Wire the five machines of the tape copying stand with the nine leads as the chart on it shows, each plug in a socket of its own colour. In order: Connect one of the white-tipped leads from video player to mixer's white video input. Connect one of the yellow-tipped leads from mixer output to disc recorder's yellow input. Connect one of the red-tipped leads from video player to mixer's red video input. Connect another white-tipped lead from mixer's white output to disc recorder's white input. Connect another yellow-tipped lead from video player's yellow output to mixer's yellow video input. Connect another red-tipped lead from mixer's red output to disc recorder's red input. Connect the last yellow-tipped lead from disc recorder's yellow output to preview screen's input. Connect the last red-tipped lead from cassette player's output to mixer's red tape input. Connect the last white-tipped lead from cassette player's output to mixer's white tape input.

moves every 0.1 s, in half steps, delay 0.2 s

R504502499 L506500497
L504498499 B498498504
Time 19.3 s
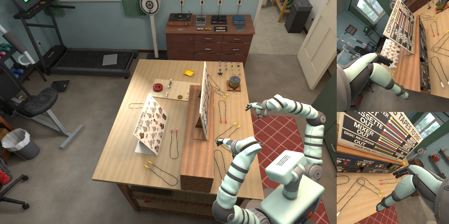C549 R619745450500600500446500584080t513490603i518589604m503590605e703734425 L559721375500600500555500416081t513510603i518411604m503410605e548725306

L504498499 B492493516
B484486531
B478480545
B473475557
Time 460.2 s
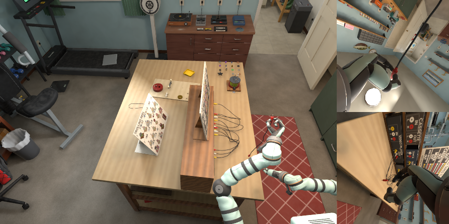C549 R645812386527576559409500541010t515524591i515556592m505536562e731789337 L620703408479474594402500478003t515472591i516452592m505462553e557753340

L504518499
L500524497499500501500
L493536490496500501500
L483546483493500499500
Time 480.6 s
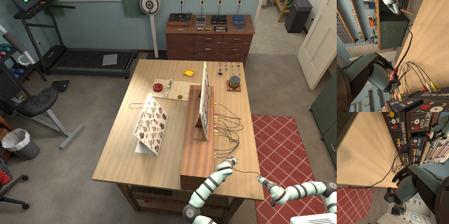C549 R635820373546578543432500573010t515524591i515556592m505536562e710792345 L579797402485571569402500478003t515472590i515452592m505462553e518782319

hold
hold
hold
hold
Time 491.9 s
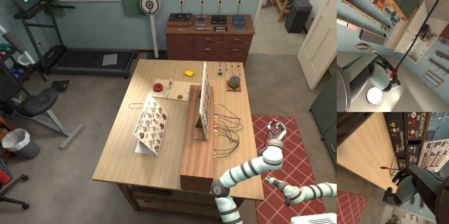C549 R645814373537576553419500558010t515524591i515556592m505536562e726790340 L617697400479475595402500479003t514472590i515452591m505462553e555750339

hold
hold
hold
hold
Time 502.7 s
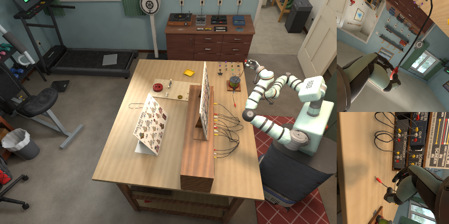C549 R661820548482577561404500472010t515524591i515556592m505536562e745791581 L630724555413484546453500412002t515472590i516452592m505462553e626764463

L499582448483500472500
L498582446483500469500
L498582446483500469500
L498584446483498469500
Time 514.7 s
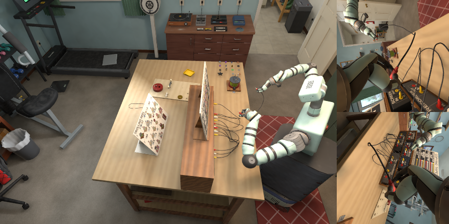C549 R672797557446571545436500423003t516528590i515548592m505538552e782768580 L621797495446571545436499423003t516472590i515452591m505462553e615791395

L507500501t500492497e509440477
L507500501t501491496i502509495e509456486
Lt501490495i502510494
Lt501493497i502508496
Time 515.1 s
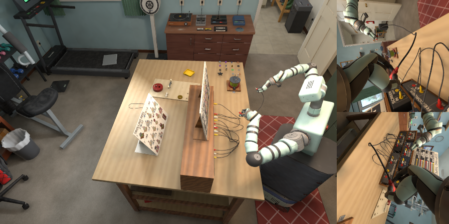C549 R672797557446571545436500423003t516528590i515548592m505538552e782768580 L621797495445571545436499423002t515472590i515452592m505462553e616775389

Lt500496498i501505497
hold
hold
hold
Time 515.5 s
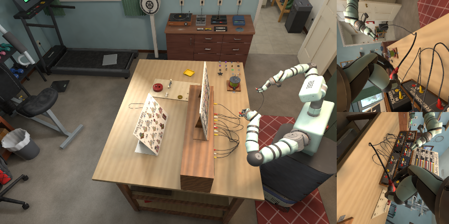C549 R672797557446571545436500423003t516528590i515548592m505538552e782768580 L621797495446571545436500423002t515472590i516452592m505462553e616772389

Rt500504498 B501501504
B502503514
B504505526
B506507537
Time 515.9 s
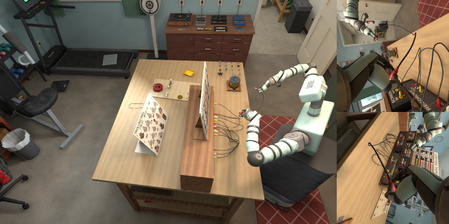C549 R671797556445571544437500422003t515527590i515548592m505538552e781768580 L621797494445571544437499422003t515472590i516452591m505462553e616772388

R501502501 B508510547
B509512556
B510513564
B510514569
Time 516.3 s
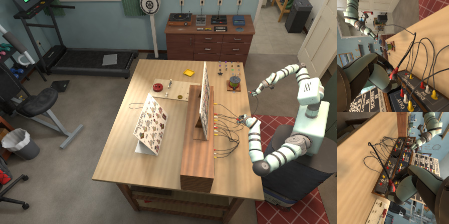C549 R653797545440571537447500415003t515527590i515548592m505538552e762768583 L611797477440571537447500415003t515472590i516452591m505462553e620772374

B511515573
B511515576
B511515576
B511515574
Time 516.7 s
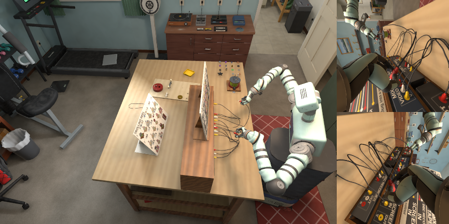C549 R626797521434571523467500406003t515527590i515548592m505538552e726768582 L600797446433571523467500406003t515472590i516452591m505462553e631772347

B511514570
B510513564
B508512557
L516494487 B507510550
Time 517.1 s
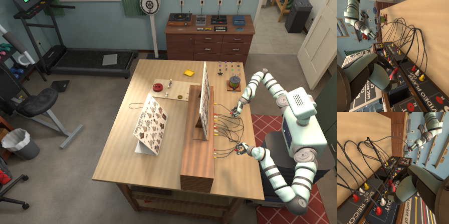C549 R603799493431572508489499401003t515527590i515548592m505538552e688768572 L595798414430572507489499401003t515472590i516452591m505462553e650771321

B505508541
B503506529
B501503518
hold
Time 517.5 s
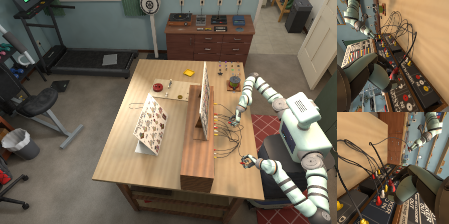C549 R596797472429571498503500400003t515527590i515548592m505538552e663768561 L598797392429571498502499400003t515472590i516452591m505462553e667770307

hold
hold
hold
hold
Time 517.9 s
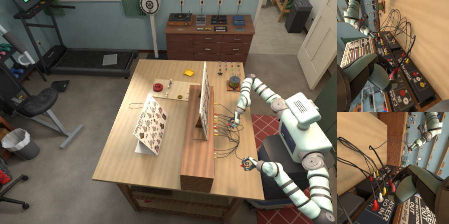C549 R594797469430571496505500400003t515527590i515548592m505538552e657768558 L598797389430571496505499400003t515472590i516452591m505462553e671771304

Rt499505499
R504500496
hold
hold
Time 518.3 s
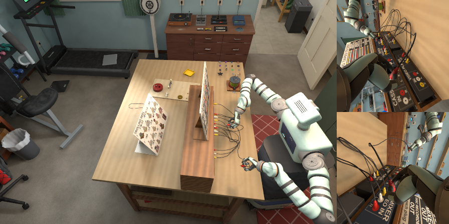C549 R594797469430571497505500400003t515527590i515548592m505538552e657769557 L598797389430571496505499400003t515472590i516452591m505462553e671771304

R504502496 L506504497500500500500
hold
hold
hold
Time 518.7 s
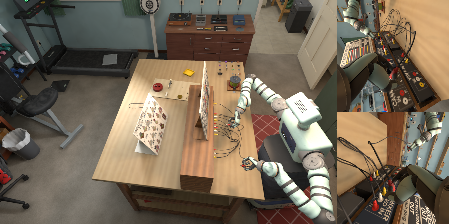C549 R594798469430571497505500400003t514527591i515548592m505538552e657769557 L599797389430571496504499400003t515472590i516452591m505462553e671771304

hold
hold
hold
hold
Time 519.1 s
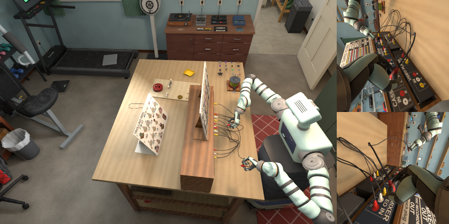C549 R594798469430571497505500400003t514527591i515548592m505538552e657769558 L599797389430571496504499400003t515472590i516452591m505462553e670771304

hold
hold
hold
hold
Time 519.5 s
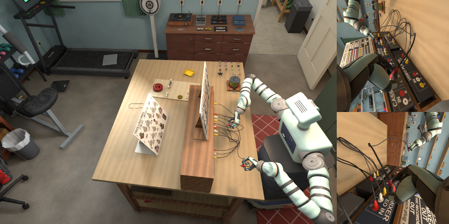C549 R594798469430571497505500400003t514527591i515548592m505538552e657769558 L599797389430571496504499400003t515472590i516452591m505462553e670771304

hold
R503500486500502497500 L497500500500502497500
R499500473500506494500 L491500506501504493500
R492502452502508490500 L483504517502506487500
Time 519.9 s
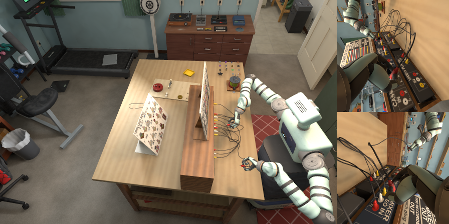C549 R594798468430571497504500400003t514527591i515548592m505538552e657769558 L598797389430572496504499400003t515472590i516452591m505462553e670771304

R488504433500512486500 L474504525502510482500
R487504418499516482500 L466504534502512476500
R485504408500516480500t501507497i501494497 L463506539500514472500t501495498i501505498
R482510414500516480500i501493496 L461506541499514473500t501493497i501506497
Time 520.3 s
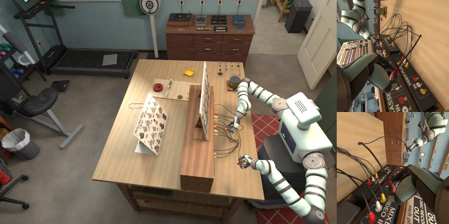C549 R591798457437578502496500400003t514527591i515548592m505538552e645771550 L593798394439580501498499400003t515472590i516452591m505462553e662773308

R481518426497514483500t502509496i502492495 L461508541500514475500
R476528447497510489500i502491495 L463520534499512479500t501492496i501508496
R471536467499506493500t501510495i502490494 L462530526499508484500t501491496i501508495
R466538486499504496500 L462536518500504492500t501490495i502509495
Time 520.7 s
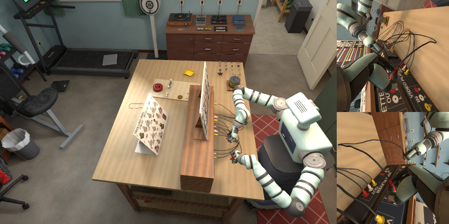C549 R586802441449586508485500401002t515528591i516548592m505538552e629772531 L584801404458591505487500401002t515472590i515452592m505462553e646776320

R466534500 L463538511500502497500
R469522505 L466532505
R473512504 L469524503
R479506501t501509496i501492495 L473514501
